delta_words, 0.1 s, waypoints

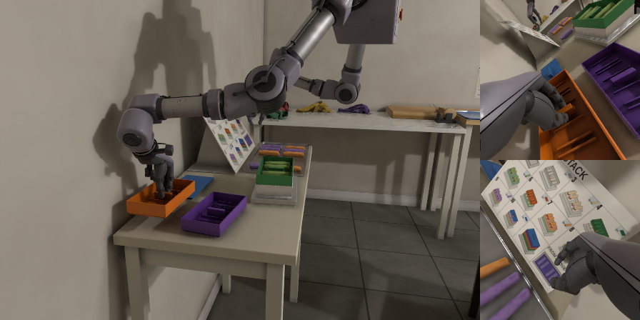R 71 327 1694, 2 100 1, -98 2 -19, 13, tips 14 27 125, 22 66 125, 5 43 74, -11 40 66, -27 37 60. L -208 383 974, -1 100 -1, -24 -1 -97, 7, tips 14 -35 124, 21 -57 126, 5 -58 125, -11 -40 61, -27 -38 55. Base. Camera 455, 0 29 96, 100 0 0

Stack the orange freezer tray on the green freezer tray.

R away 1 tipaway 0 open 1t500500500i500500500m500500499r500500498l500500500 L right 17 up 19 away 10 tipaway 0 close 7t502484495i499509497m500506497r500500498l500500499 B500500500
